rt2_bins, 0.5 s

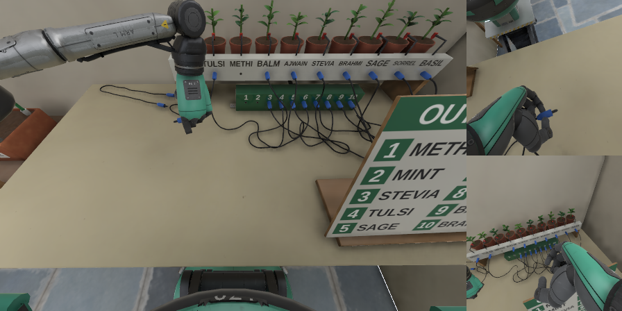R 366 -289 425, 20 61 -76, 83 -52 -20, 14, tips 17 26 106, 17 68 108, 6 43 74, -10 41 66, -22 39 60. L 503 132 99, 33 31 -89, 88 25 41, 3, tips 18 -34 106, 18 -57 108, 7 -45 62, -10 -43 56, -22 -42 51. Base. Head 0 43. Camera 172 0 408, 57 0 -82, 0 -100 0

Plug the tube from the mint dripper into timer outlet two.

0 128 128 128 128 128 128 217 128 128 128 128 128 128 128 128 128 128 128 128 128 128 128 142 101 128 129 113 57 255 128 128 128 128 128 128 128 128 128 128 128 128 128 128 128 128 128 128 128 128
